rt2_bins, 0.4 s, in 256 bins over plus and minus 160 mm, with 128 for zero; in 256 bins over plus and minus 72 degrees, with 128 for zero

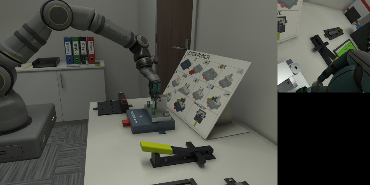R 563 37 125, -1 -2 -100, 24 -97 1, 4, tips 14 28 104, 13 51 105, 6 38 53. Base. Camera 365 -678 385, 18 93 -31, 98 -20 -1

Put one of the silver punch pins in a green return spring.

0 128 128 119 128 128 128 255 128 128 128 128 128 128 128 128 128 128 128 128
